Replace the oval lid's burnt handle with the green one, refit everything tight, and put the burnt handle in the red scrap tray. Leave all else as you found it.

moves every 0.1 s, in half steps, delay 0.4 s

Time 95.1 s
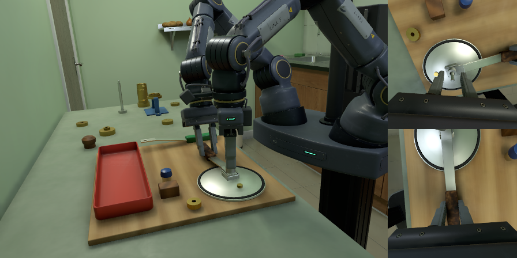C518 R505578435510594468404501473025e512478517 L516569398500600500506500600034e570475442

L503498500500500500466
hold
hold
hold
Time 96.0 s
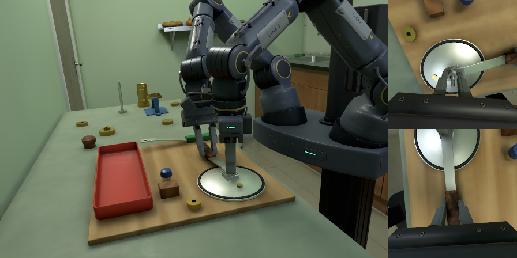C518 R505578435510594468404501473025e512478517 L516572397500600500506500600019e569476442

L501474502
R503492500 L503462500
R503484500 L503454500
R503474500 L502446499
R503466500 L506444498
R503464500 L522450499
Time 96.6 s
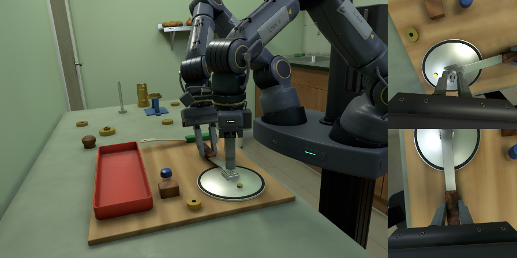C518 R505578435510594468404501473025e512478517 L516568398500600500506500600019e570475442

R503462500 L536460499
R503464500 L539472499
R500466500 L532484499
R500478500 L519494499
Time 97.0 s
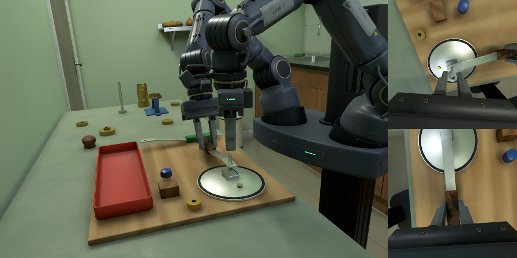C518 R505572435510594468404500473025e514476519 L517557397500600500506500600019e574471443

L507498500
hold
hold
R479498495
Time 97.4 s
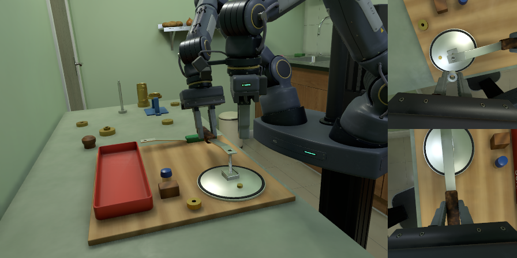C518 R505565435510594468404500473025e516473521 L524552397500600500506500600019e581467443

R450498489
R424498483
R408498478
R399496477
R398496478
